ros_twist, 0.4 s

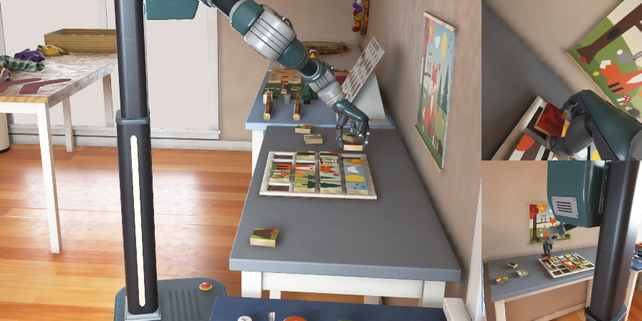R 534 -230 58, -4 -13 -99, 97 -25 -1, 33, tips 15 14 124, 15 78 125, 7 45 62, -10 43 56, -22 42 51. Base. Camera -55 -1941 589, 14 94 -31, 99 -15 0

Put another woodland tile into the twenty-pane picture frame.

twist: {linear: {x: 0.002, y: 0.002, z: 0.000}, angular: {x: 0.00, y: 0.00, z: -0.01}}
gripper: {position: 0.017}
thumb: {thumb_x: 0.000, thumb_y: 0.000, thumb_z: 0.000}
index: {index_x: 0.000, index_y: 0.000, index_z: 0.000}
middle: {middle_x: 0.000, middle_y: 0.000, middle_z: 0.000}
ring: {ring_x: 0.000, ring_y: 0.000, ring_z: 0.000}
little: {little_x: 0.000, little_y: 0.000, little_z: 0.000}
cmd_vel: {linear: {x: 0.000, y: 0.000}, angular: {z: 0.000}}
